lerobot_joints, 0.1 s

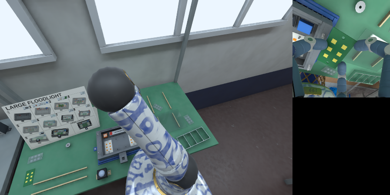R joints -51 33 -46 127 29 33 75, 412 40 916, 1 -14 -99, 1 -99 14, 51, tips 0 -35 137, 27 17 137, -27 17 137. Torso joints 584. Base. Camera 14 129 1604, 61 -19 -77, -29 -96 0
{"j1.pos": -51.5, "j2.pos": 33.3, "j3.pos": -46.0, "j4.pos": 127.4, "j5.pos": 29.5, "j6.pos": 32.5, "j7.pos": 74.5, "grip.pos": 36, "thumb_x.pos": 0.0, "thumb_y.pos": -35.2, "thumb_z.pos": 136.8, "index_x.pos": 27.3, "index_y.pos": 17.2, "index_z.pos": 136.9, "middle_x.pos": -27.2, "middle_y.pos": 17.3, "middle_z.pos": 137.1, "t1.pos": 584.1, "forward.pos": 0.0, "left.pos": 0.0, "turn_left.pos": 0.0}

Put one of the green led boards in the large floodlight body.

{"j1.pos": -59.9, "j2.pos": 29.1, "j3.pos": -45.9, "j4.pos": 131.9, "j5.pos": 30.5, "j6.pos": 31.9, "j7.pos": 80.6, "grip.pos": 25, "thumb_x.pos": 0.0, "thumb_y.pos": -31.0, "thumb_z.pos": 135.7, "index_x.pos": 26.7, "index_y.pos": 15.7, "index_z.pos": 136.4, "middle_x.pos": -26.2, "middle_y.pos": 15.3, "middle_z.pos": 136.5, "t1.pos": 584.0, "forward.pos": 0.0, "left.pos": -0.1, "turn_left.pos": 0.0}
